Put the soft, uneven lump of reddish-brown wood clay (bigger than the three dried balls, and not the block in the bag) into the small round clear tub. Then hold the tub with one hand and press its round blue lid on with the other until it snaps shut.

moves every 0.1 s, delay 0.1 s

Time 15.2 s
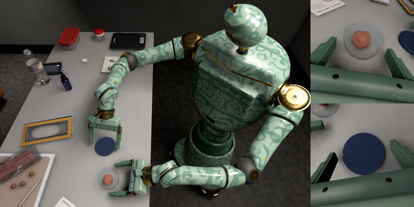C551 R451696348490582444401500517104e469667449 L463697315408538504504501600096e585685321

hold
hold
hold
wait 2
R501498500
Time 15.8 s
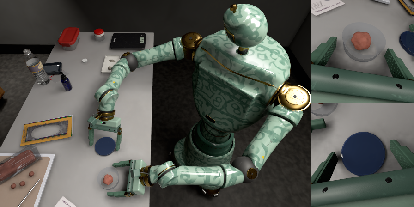C551 R451697348490583444401500517104e469667449 L462697315408538504504500600096e584685322

hold
hold
hold
R500499501500500500478 L500500500500500500474
hold
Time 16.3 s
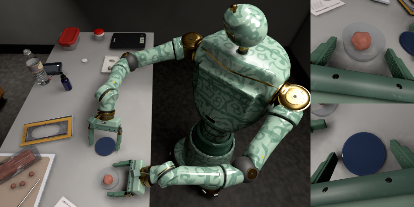C551 R451697348490583444401500517104e469667449 L462697315408538504504500600096e584685322

hold
hold
R501496500
R501490500500499500500
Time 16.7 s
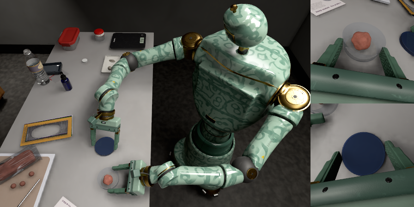C551 R451696348490583445402500517085e469667449 L462697314408538504504500600073e584685322

R501481499500497500500
R501471497500496500500
R502469488500495500500
R503473473500494500500
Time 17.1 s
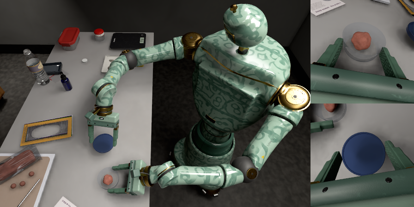C551 R451685346494583444401500512086e469661445 L462697315408538504504500600073e584685322

R504481460500494500500
R505491453500494500500
R505497452499495501500
R508499452499496501500
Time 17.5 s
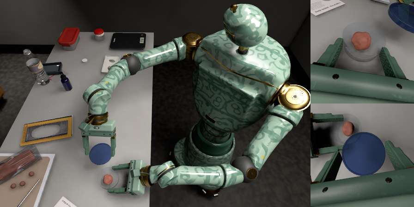C551 R453680329499583444400501503085e473655430 L462697315408538504504500600073e584685322

R513503459500497501500
R519509469500498501500
R516513482
R508515493
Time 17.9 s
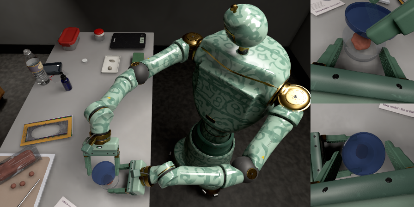C551 R459683314500583444400500499085e484651412 L462697315408538504504500600073e583685322

R503511498
R501505500
hold
hold
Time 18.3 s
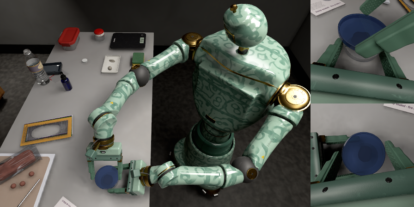C551 R460686313500583444400500499085e484654411 L462697315408538504504500600073e584685322

R500500501500500500490
R501501502
R501501502
R501502502
R501503501
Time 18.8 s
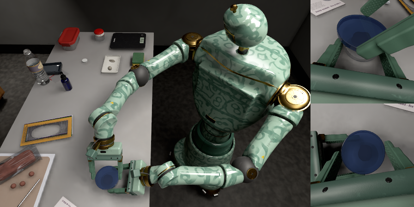C551 R461687313500583444400500499084e484655411 L462697315408538504504500600073e584685322

R500503501
R500503501
R500503501
hold
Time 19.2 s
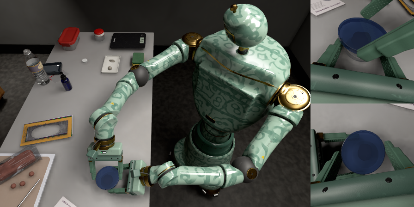C551 R461688313500583444400500499084e483656412 L462697315408538504504500600073e584685322

hold
R500501501
R500499501
R500499502
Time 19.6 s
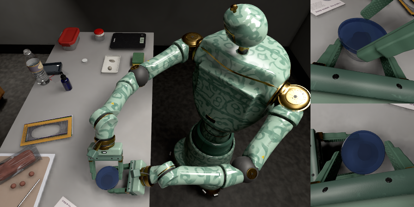C551 R461689313500583444400499499084e483656412 L462697315408538504504500600073e584685322

hold
R500500501
R501501501
R501501501
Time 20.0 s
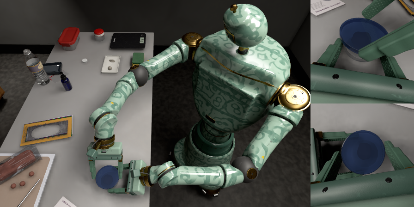C551 R460689314500583444400500499084e483656413 L462697315408538504504500600073e584685322

R500501500
hold
hold
hold
